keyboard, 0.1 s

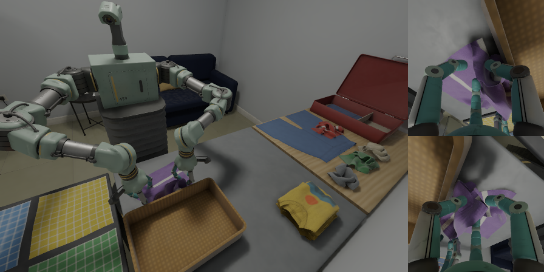R -193 624 395, 15 98 9, -52 0 85, 38, tips 0 -27 147, 24 13 146, -23 13 147. L -32 624 493, 0 100 0, 53 0 -85, 36, tips 0 26 147, 22 -13 146, -23 -13 147. Base. Camera 1492, 5 61 79, 100 -8 0

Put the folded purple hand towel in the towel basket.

R> a1 w1 x1 L> a1 w1
